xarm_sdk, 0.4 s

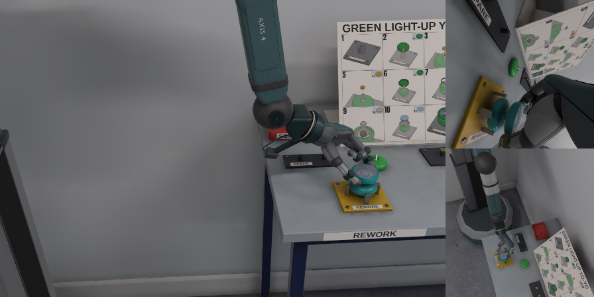R 671 -71 64, 51 -58 -63, 75 66 0, 36, tips 15 12 124, 15 81 125, 6 44 74. Camera 263 -808 627, 14 83 -53, 98 -17 -2
arm.set_servo_cartesian([670.9, -71.2, 64.0, -179.9, 50.6, 131.4])
arm.set_gripper_position(314)
arm.move_thumb(15.1, 11.7, 124.3)
arm.move_index(14.9, 80.7, 125.5)
arm.move_middle(6.1, 43.8, 73.7)

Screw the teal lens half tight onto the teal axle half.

arm.set_servo_cartesian([672.3, -72.8, 64.3, -180.9, 34.7, 120.6])
arm.set_gripper_position(159)
arm.move_thumb(16.1, 25.9, 122.7)
arm.move_index(16.9, 66.4, 123.5)
arm.move_middle(6.1, 43.8, 69.3)
